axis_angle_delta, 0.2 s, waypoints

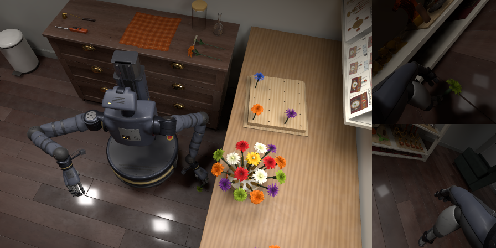R 442 -221 590, 0 -1 -100, 87 49 0, 96, tips 15 -12 123, 21 106 124, 4 106 125, -13 107 122, -28 104 102. L 174 455 84, 11 8 -99, -56 -81 -13, 28, tips 15 -25 125, 24 -68 126, 6 -69 126, -10 -40 66, -21 -39 60. Base. Camera 932 438 2076, -53 -6 -84, -10 100 -1

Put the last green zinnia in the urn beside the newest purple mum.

right thumb: 0.0 0.0 0.0
left position: 0.0 0.0 0.0; rotation: -0.37 -0.11 0.92 0.4; gripper: 2.8; thumb: 0.0 0.0 0.0; index: 0.0 0.1 0.0; middle: 0.0 0.0 0.0; ring: 0.0 0.0 0.0; little: 0.0 0.0 0.0
base: 0.0 0.0 0.0
